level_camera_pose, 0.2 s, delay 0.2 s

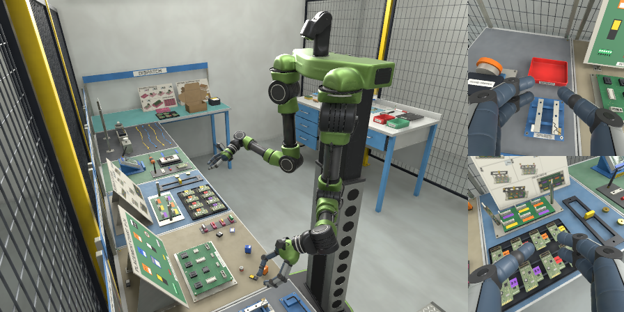R -173 792 1535, -82 57 -5, -5 0 100, 30, tips 0 -24 145, 12 23 146, -12 23 146. L 66 792 712, -71 58 -40, -49 0 87, 30, tips 0 24 146, 12 -23 146, -12 -23 146. Base. Camera 1866, -2 43 90, 100 5 0
R457698634418557495495500600030t500500500i500500500m500500500 L517698428429558460451500587030t500500500i500500500m500500500 B500500500

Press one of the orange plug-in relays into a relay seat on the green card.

Ri500500501m500500501 L517700430430560462451499587030t500501500i500499500m500499500
